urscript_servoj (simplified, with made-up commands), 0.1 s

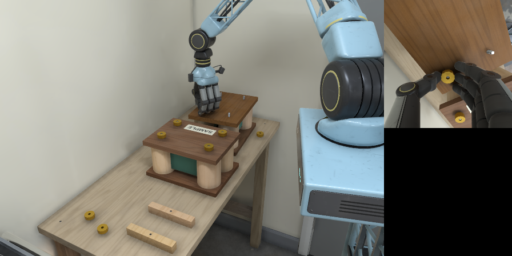R joints 74 49 38 103 -42 44 -147, 522 -474 175, -1 1 -100, -69 72 1, 28, tips 0 -27 176, 30 23 178, 0 24 179, -30 23 178. Torso joints 624. Base. Camera 245 782 754, 23 -86 -47, -97 -24 -3
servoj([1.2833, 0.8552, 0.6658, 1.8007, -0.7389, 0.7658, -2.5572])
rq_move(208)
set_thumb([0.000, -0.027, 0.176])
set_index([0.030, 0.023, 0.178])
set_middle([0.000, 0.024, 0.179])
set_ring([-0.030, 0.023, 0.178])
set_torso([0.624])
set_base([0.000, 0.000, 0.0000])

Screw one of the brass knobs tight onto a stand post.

servoj([1.2076, 0.8160, 0.5574, 1.8028, -0.6342, 0.7180, -2.1820])
rq_move(234)
set_thumb([0.000, -0.015, 0.172])
set_index([0.030, 0.020, 0.176])
set_middle([0.000, 0.018, 0.176])
set_ring([-0.030, 0.020, 0.176])
set_base([0.000, 0.000, 0.0002])
